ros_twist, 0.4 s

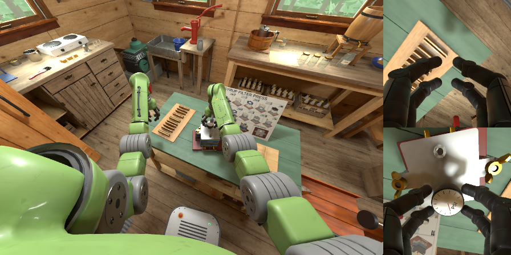R 643 27 169, 0 0 -100, -9 100 0, 41, tips 18 -29 147, 18 28 146, -18 29 147, -18 -29 146. L 563 382 220, 0 0 -100, -46 89 0, 14, tips 18 15 146, 18 -15 146, -18 -15 147, -18 15 147. Base. Camera 107 20 834, 58 14 -80, 24 -97 0

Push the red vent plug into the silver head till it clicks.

right_twist: {linear: {x: 0.000, y: 0.001, z: -0.001}, angular: {x: -0.01, y: 0.01, z: 0.02}}
right_gripper: {position: 0.036}
right_thumb: {thumb_x: 0.000, thumb_y: 0.010, thumb_z: 0.000}
right_index: {index_x: 0.000, index_y: -0.010, index_z: -0.001}
right_middle: {middle_x: 0.000, middle_y: -0.009, middle_z: 0.000}
right_ring: {ring_x: 0.000, ring_y: 0.006, ring_z: 0.002}
left_twist: {linear: {x: 0.000, y: 0.000, z: 0.000}, angular: {x: 0.00, y: 0.00, z: 0.00}}
left_gripper: {position: 0.014}
left_thumb: {thumb_x: 0.000, thumb_y: 0.000, thumb_z: 0.000}
left_index: {index_x: 0.000, index_y: 0.000, index_z: 0.000}
left_middle: {middle_x: 0.000, middle_y: 0.000, middle_z: 0.000}
left_ring: {ring_x: 0.000, ring_y: 0.000, ring_z: 0.000}
cmd_vel: {linear: {x: 0.000, y: 0.000}, angular: {z: 0.000}}
